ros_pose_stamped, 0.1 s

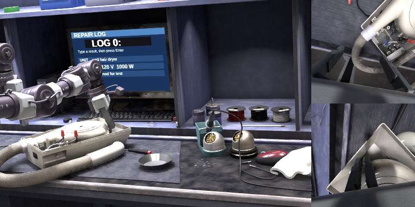R 749 -326 981, 12 -22 -97, -92 -39 -3, 11. L 508 -80 1078, 0 0 -100, 0 -100 0, 104. Camera -829 -1184 1507, 89 38 -24, 37 -92 -10
right_pose: {position: {x: 0.7487, y: -0.3257, z: 0.9805}, orientation: {x: 0.826, y: -0.548, z: 0.113, w: 0.059}}
right_gripper: {position: 0.0110}
left_pose: {position: {x: 0.5077, y: -0.0797, z: 1.0776}, orientation: {x: -1.000, y: 0.000, z: 0.001, w: 0.001}}
left_gripper: {position: 0.1040}

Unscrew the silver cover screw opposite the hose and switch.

right_pose: {position: {x: 0.7485, y: -0.3258, z: 0.9810}, orientation: {x: 0.827, y: -0.548, z: 0.112, w: 0.059}}
right_gripper: {position: 0.0000}
left_pose: {position: {x: 0.5077, y: -0.0792, z: 1.0776}, orientation: {x: -1.000, y: 0.000, z: 0.001, w: 0.001}}
